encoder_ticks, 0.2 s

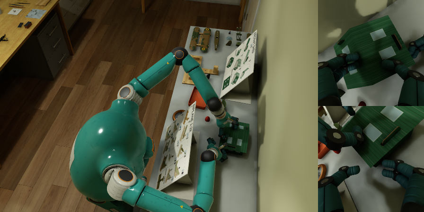R joints 87 42 -70 104 -125 42 -32, 532 98 38, 37 66 -65, 59 -71 -39, 45, tips 0 -32 129, 12 30 131, -12 31 130. L joints 134 61 -123 105 -97 39 -60, 600 160 88, 48 -11 -87, -65 -71 -26, 48, tips 0 31 130, 12 -33 133, -12 -34 135. Torso joints 432. Base. Camera 243 -774 1393, -2 65 -76, 100 1 -2
3041,2528,1248,3226,629,2526,1688,45,0,-32,129,12,30,131,-12,31,130,3574,2746,650,3239,949,2496,1360,48,0,31,130,12,-33,133,-12,-34,135,432,0,0,2048

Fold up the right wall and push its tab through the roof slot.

3036,2566,1259,3276,632,2537,1698,47,0,-33,132,12,35,135,-12,35,135,3589,2766,660,3246,975,2511,1334,61,0,46,139,12,-37,138,-12,-35,139,431,0,0,2048
